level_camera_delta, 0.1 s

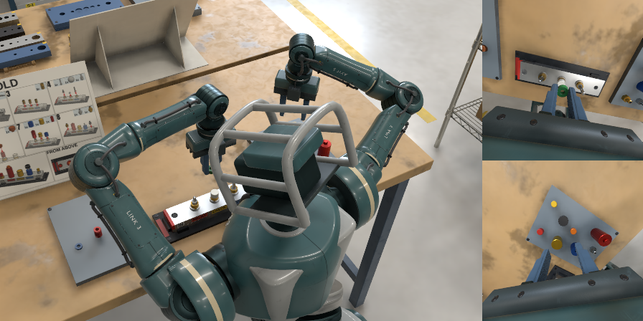R 174 993 1153, 0 100 0, 96 0 -28, 48. L -41 994 944, -1 100 0, 87 1 48, 20. Base. Camera 1138, 2 72 70, 100 -3 0

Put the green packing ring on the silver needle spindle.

R500500500 L540507508500500500480 B500500500
